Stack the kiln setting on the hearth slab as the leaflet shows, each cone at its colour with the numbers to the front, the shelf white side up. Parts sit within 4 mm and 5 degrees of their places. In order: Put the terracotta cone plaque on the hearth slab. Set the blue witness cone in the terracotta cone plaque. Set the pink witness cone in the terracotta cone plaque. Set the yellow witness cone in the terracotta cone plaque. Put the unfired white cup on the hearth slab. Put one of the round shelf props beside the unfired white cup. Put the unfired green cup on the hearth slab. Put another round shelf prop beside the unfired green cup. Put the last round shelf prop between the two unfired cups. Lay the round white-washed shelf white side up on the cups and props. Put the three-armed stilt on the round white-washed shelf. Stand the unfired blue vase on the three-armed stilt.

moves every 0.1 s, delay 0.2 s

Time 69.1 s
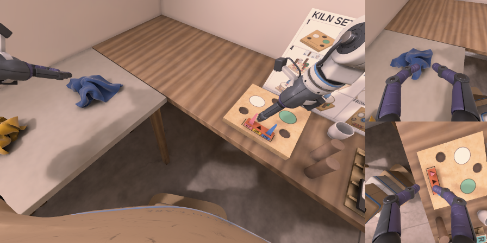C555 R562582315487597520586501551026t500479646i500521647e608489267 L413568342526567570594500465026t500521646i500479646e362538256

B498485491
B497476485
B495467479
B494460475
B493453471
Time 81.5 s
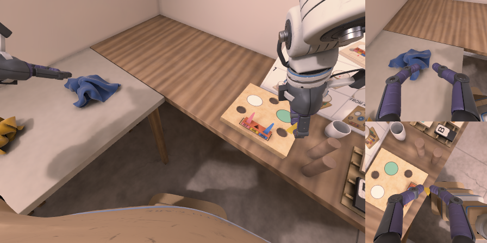C555 R571574301540591491479500402010t500487646i500514647e576480272 L413568342526567570594500465026t500521646i500479646e362538256

R500498505499493502500
R498496511498486505500
R496495514497479507500
R496495516497473508500
R497496517498469508500
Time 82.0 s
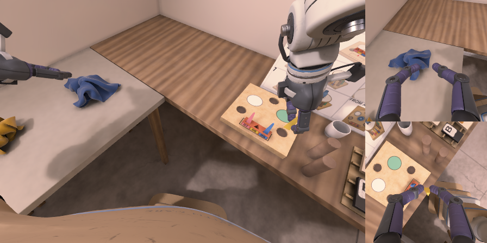C555 R569573306535594497502496400010t500487646i500514647e577480271 L413568342526567570594500465026t500521646i500479646e362538256

R498496516499467508500
R498498514499466507500e519501497
R497501513500466506500e520504499
R498505512501466505500
R498507510502466505500e522507500
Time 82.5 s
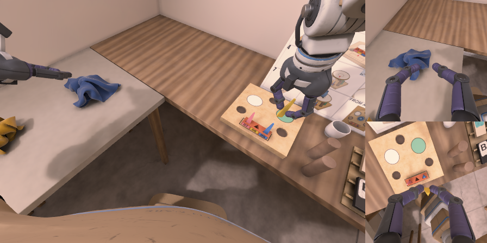C555 R567572314521597510554496416010t500487646i500514647e586479269 L413568342526567570594500465026t500521646i500479646e362538256

R499510507503466504500e526511502
R500512505504466503500
R500513504506467502500e526514501
R500515503507466501500e528518501
R501517502508466500500
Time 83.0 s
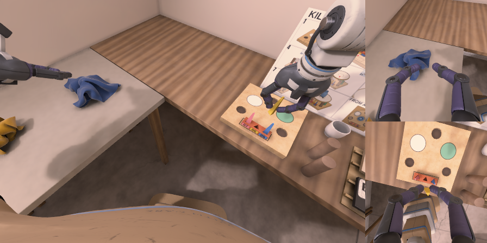C555 R566579319505597523593504463010t500487646i500514647e598484269 L413568342526567570594500465026t500521646i500479646e362538256

R501517501508467499500e526521500
R501518500509469498500e527525501
R502520500509473498500e523525501
R502522499506480498500e518525503
R501521498504489499500e513526506
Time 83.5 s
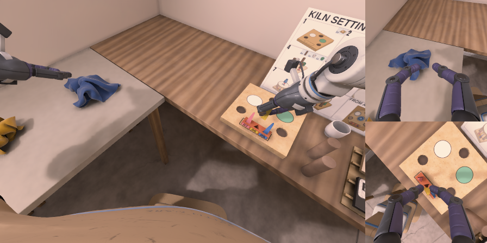C555 R565589321489593536598503522010t500487646i500514647e612496269 L413568342526567570594500465026t500521646i500479646e362538256

R500519498502495500500
R501513499
R501507499
hold
hold
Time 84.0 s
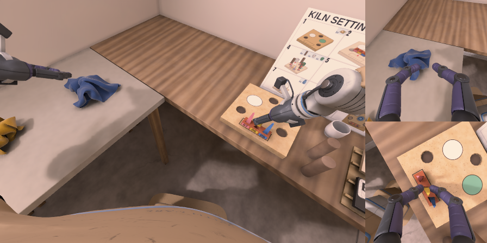C555 R565598320487592538595501532010t500487646i500514647e616504272 L413568342526567570594500465026t500521646i500479646e362538256

hold
R500501499500500498500
R498503499500501497500
hold
hold
hold
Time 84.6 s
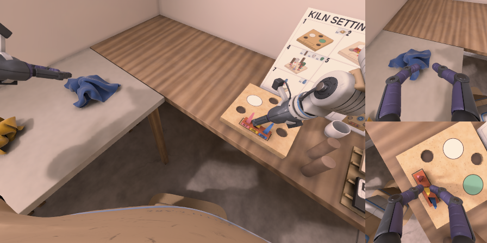C555 R565599320489592538595498531010t500487646i500514647e613504274 L413568342526567570594500465026t500521646i500479646e362538256

hold
hold
hold
hold
R501500499500500499500
R501502499
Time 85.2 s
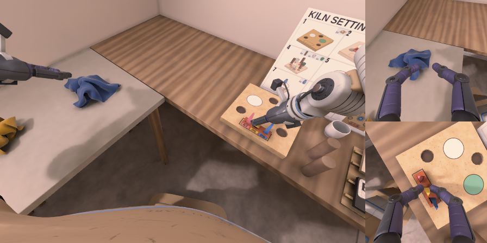C555 R565599320489592538595498531010t500487646i500514647e614504274 L413568342526567570594500465026t500521646i500479646e362538256

R501504499
R501505499
R501505499
R501505498
R500503498
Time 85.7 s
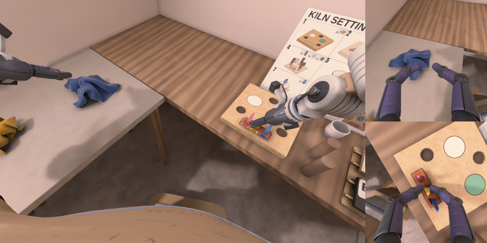C555 R565601321490592538595498531010t500487646i500514647e613506275 L413568342526567570594500465026t500521646i500479646e362538256

hold
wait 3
R501499499t500501500
R501498499i500499500
Rt500499500i500501500
Rt500497500i500503500
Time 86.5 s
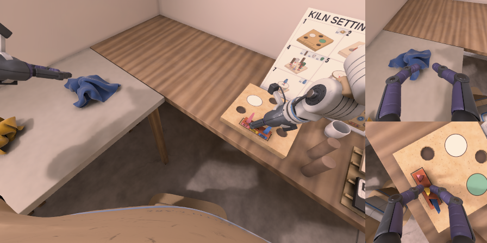C555 R565602320490592538595498531010t500487646i500515647e613506275 L413568342526567570594500465026t500521646i500479646e362538256

Rt500495500i500505500
R501497499t500493500i500506500
R501491499t500494500i500504500
R501484499
R500478499
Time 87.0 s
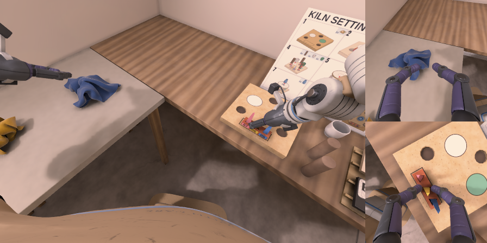C555 R565601320490592538595498531022t500481646i500520647e613505274 L413568342526567570594500465026t500521646i500479646e362538256

R500476499
R501476499
R501479499
R501483499
R501489499
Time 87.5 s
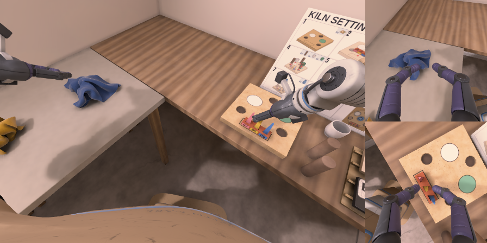C555 R565590321490592538595498531026t500479646i500521647e614499270 L413568342526567570594500465026t500521646i500479646e362538256

R500494499
R500497499
hold
hold
R505490499500501500500t500494500i500506500
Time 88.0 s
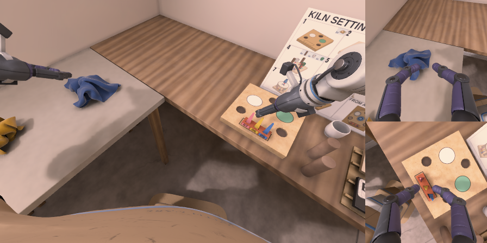C555 R565586320490592538595498531026t500479646i500521647e614497269 L413568342526567570594500465026t500521646i500479646e362538256

R510481498501503500500t500482500i500518500
R522481497501506500500t500479500i500521500e509491483
R534487497501509500500
R544495498502512500500
R550502497502515499500
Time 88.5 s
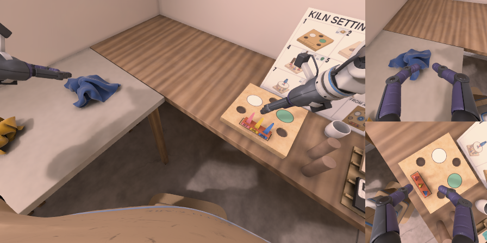C555 R576579320494591540598497521066t500458646i500541647e618494262 L413567342526567570594500465026t500521646i500479646e362538256

R553508497503517499500e525520483
R553511497504518499500e525523483
R551512496504518499500e524526483
R551512496505518500500
R552512497505517500500
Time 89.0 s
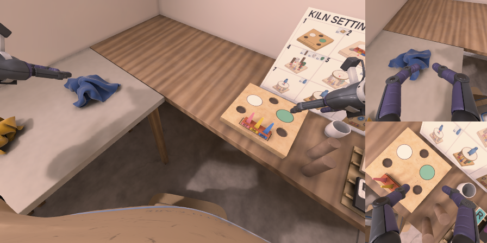C555 R600584319506589545600496493069t500457646i500543647e631504252 L413568342526567570594500465026t500521646i500479646e362538256

R551512497505516500500
R547513497505514500500e515526480
R542512497505512499500
R535513497504509499500
R526513498503506500500
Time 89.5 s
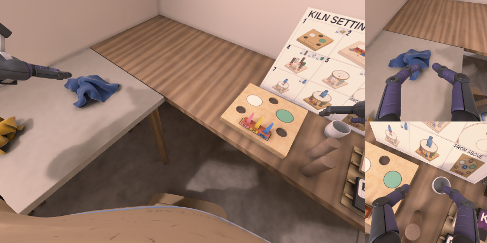C555 R626591319518585549594499466069t500457646i500543647e640517240 L413568342526567570594500465026t500521646i500479646e362538256

R516511499502504500500
R509509499
R504504499
R501501499501501500500
hold
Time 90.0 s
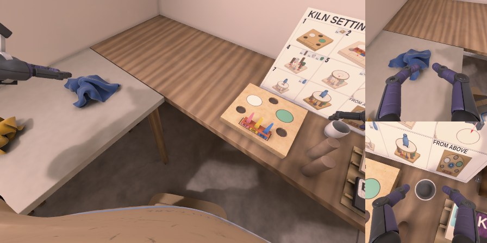C555 R635597318522584550592500460069t500457646i500543647e642522237 L413568342526567570594500465026t500521646i500479646e362538256

R499499499500500500500
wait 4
R499498499
R498498500
hold
hold
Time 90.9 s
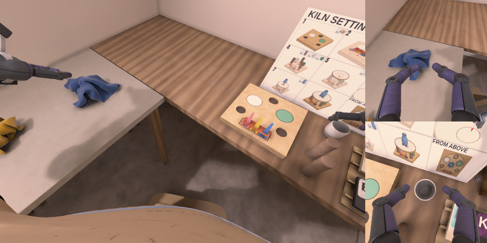C555 R634597318522584550592500460069t500457646i500543647e642521237 L413568342526567570594500465026t500521646i500479646e362538256

hold
R499509498
R499518498
R499518499
R499514499
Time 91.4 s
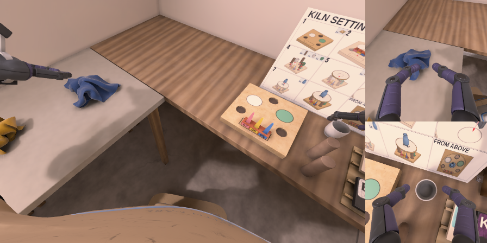C555 R634600318522584550592500460069t500457646i500543647e642523238 L413568342526567570594500465026t500521646i500479646e362538257

hold
R500502498
hold
hold
hold
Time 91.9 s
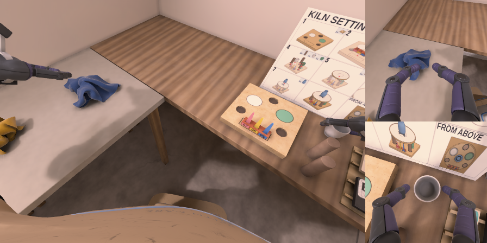C555 R633605318522584550592500460069t500457646i500543647e642524239 L413568342526567570594500465026t500521646i500479646e362538256

R501498499t500505500i500495500
hold
R501499499t500505500
Rt500505500i500495500
Rt500505500i500495500
Rt500505500i500495500
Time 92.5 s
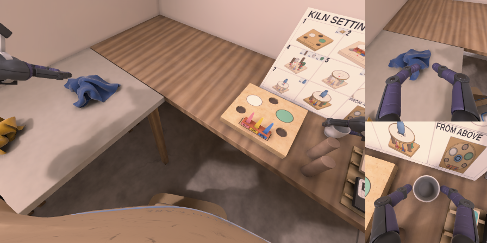C555 R634605318522584550592500460059t500462646i500538647e642525238 L413568342526567570594500465026t500521646i500479646e362538256

Rt500505500i500495500
Rt500501500i500498500
Rt500504499i500492498
Rt500507498i500487497
R500497499t500509498i500486497
R500491499t500510498i500486497
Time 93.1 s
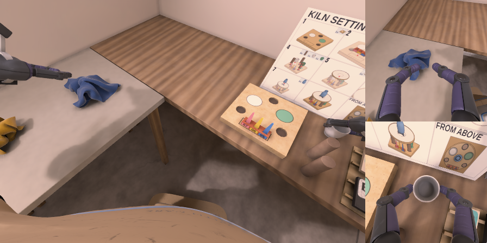C555 R634605318522584550592500460051t500466646i500533646e642525238 L413568342526567570594500465026t500521646i500479646e362538256

R499484499
R495477501
R489472506
R477475513
R466479519500499500500
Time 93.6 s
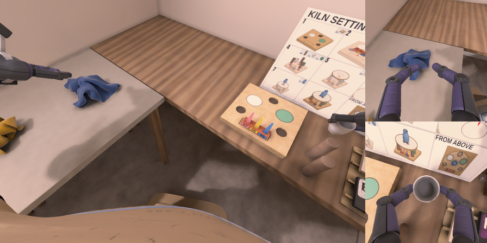C555 R632597319522584550592500460050t500467646i500533646e641521239 L413568342526567570594500465026t500521646i500479646e361538257

R458485523
R455491525500498500500
R455496525e470485544
R454499525500498500500
R454499526500498500500
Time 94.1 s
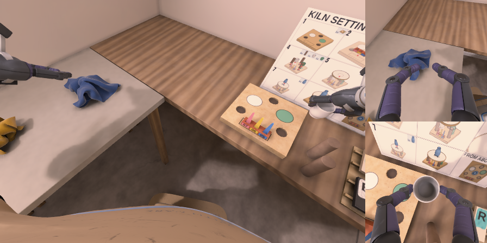C555 R608590333521584550592500462050t500467646i500533646e630513259 L413568342526567570594500465026t500521646i500479646e362538256

R454499525500498500500
R455499525
R456500525501498500500
R459502522
R465504519
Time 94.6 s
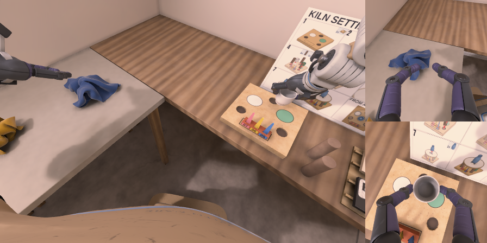C555 R586591346520584551593499464050t500467646i500533646e610511279 L413568342526567570594500465026t500521646i500479646e362538256

R474508514500499501500
R483511509
R492512504
R499510500
R501506499
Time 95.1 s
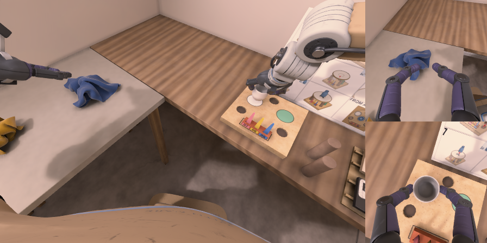C555 R574596353519584551594500465050t500467646i500533646e598515286 L413568342526567570594500465026t500521646i500479646e362538256

hold
hold
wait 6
R502498498
hold
hold
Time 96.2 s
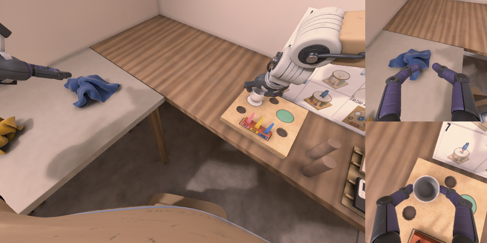C555 R574598353519584551594500466050t500467646i500533646e599516286 L413568342526567570594500465026t500521646i500479646e362538256

hold
R501501499
R501503499
R501504499
R501504498
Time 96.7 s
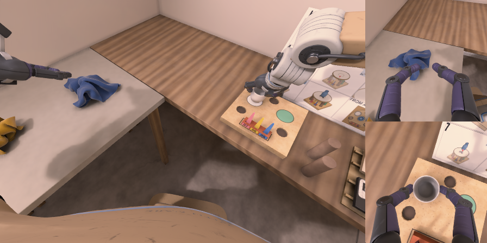C555 R574599353519584551594500466050t500467646i500533646e599517286 L413568342526567570594500465026t500521646i500479646e362538256

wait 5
Rt500505499i500493499
R501498499t500499500i500499500
Rt500498500i500502500
Rt500496500i500504500
Rt500491500i500509500
R500497499
